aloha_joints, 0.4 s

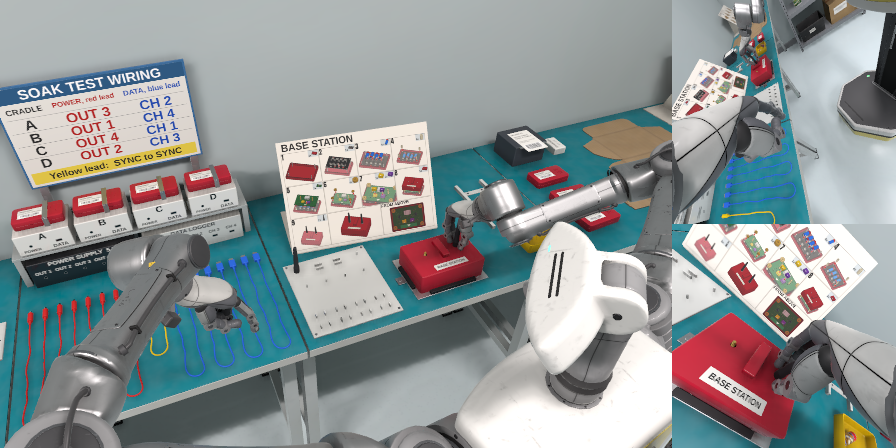R joints 78 86 -97 132 41 -59 91, 582 -340 81, -1 -1 -100, 99 -15 0, 17, tips 15 32 134, 26 65 135, 7 65 135, -11 47 60. L joints 115 91 -104 117 134 -63 -49, 511 321 231, 0 14 -99, -6 99 14, 0, tips 27 -85 102, 31 -119 131, 6 -44 70, -11 -41 63. Torso joints 624. Base. Camera -113 455 998, 65 -40 -65, -54 -84 -1
[2.001, 1.588, -1.809, 2.048, 2.340, -1.105, -0.861, 0.00, 0.027, -0.085, 0.102, 0.031, -0.119, 0.131, 0.006, -0.044, 0.070, -0.011, -0.041, 0.063, 1.359, 1.509, -1.687, 2.303, 0.714, -1.023, 1.582, 0.17, 0.015, 0.032, 0.134, 0.026, 0.065, 0.135, 0.007, 0.065, 0.135, -0.011, 0.047, 0.060, 0.624, 0.000, 0.000, 0.000]

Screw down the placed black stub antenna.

[2.004, 1.587, -1.808, 2.045, 2.343, -1.109, -0.861, 0.00, 0.027, -0.085, 0.103, 0.031, -0.119, 0.131, 0.006, -0.043, 0.070, -0.010, -0.040, 0.064, 1.541, 1.582, -1.877, 2.187, 1.172, -0.475, 0.591, 0.18, 0.015, 0.033, 0.134, 0.026, 0.067, 0.135, 0.007, 0.067, 0.135, -0.011, 0.043, 0.070, 0.622, 0.000, 0.000, 0.000]
